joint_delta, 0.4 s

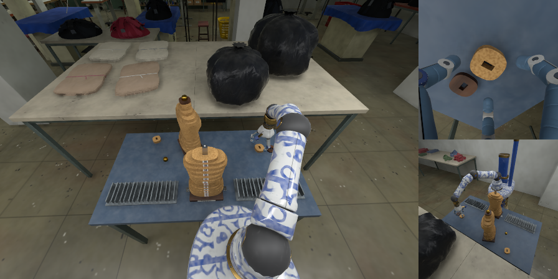R joints 31 64 12 62 -13 55 -23, 605 -256 54, 0 0 -100, 100 9 0, 85, tips 0 -51 147, 44 25 146, -44 25 147. Torso joints 506. Base. Head -7 49. Camera 18 141 808, 66 -8 -75, -12 -99 0

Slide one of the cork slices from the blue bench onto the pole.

R499512499494499494498499t500500500i500500500m500500500 B500500500 E500500
